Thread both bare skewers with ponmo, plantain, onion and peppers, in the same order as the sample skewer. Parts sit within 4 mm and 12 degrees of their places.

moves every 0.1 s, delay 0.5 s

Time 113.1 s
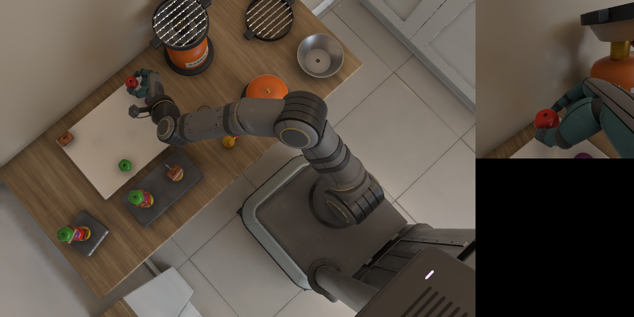C580 R437754346420556522526500596015t513518604i513555605m505537555e536689303

R510458475500474500500
R511461473500475500500
R512464472500475500500
R514467470500475500500
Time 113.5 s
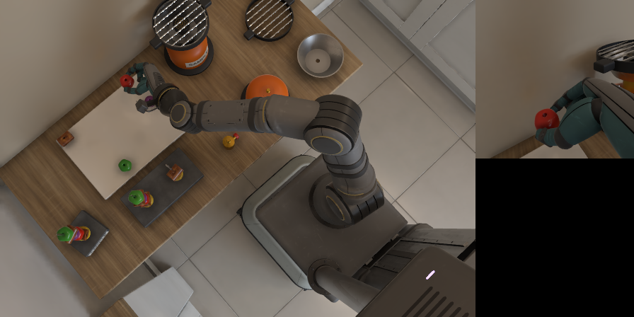C580 R439739341417556503503500600015t513518604i513554605m505538553e545681299

R516470467500475500500
R518473465500474500500
R520475462499474500500
R523479460499474500500
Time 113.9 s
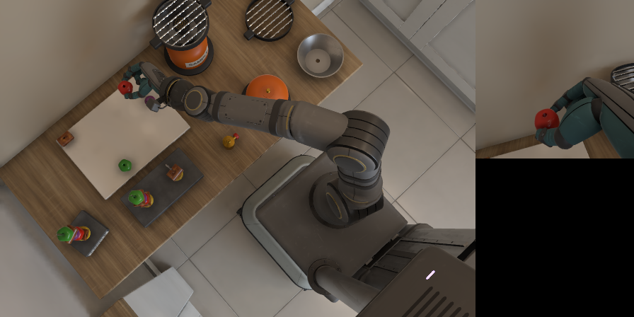C580 R442727332419556481477500597015t513518604i513554605m505538553e554675290

R527484458499474500500
R533492456500474500500
R538500457500474500500
R544511464500477500500
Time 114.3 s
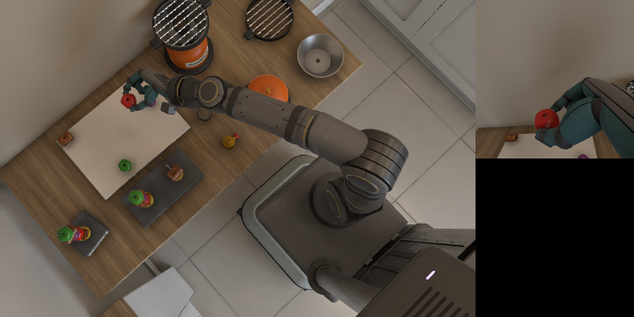C580 R447717320428556459450499587015t513518604i513554605m505538553e560671279

R546519473499481500500
R540523484499487500500
R531521493
R519515499
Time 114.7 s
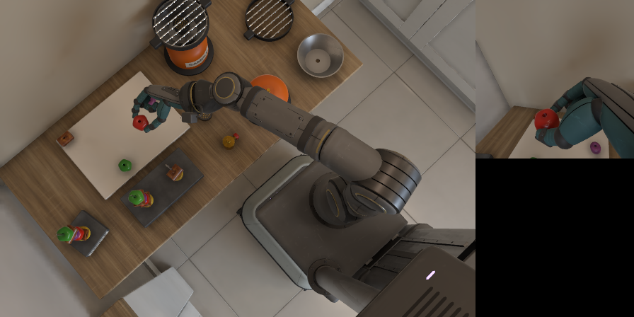C580 R455713308440556443431500573015t513518604i513554605m505538553e563671273

hold
hold
hold
hold
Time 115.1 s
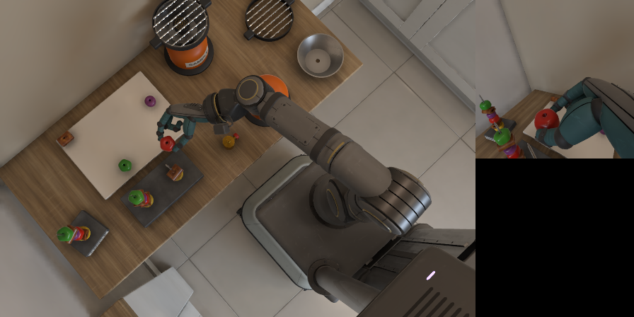C580 R469719299452556432418499558015t513518604i513554605m505538553e566671264

hold
hold
hold
hold
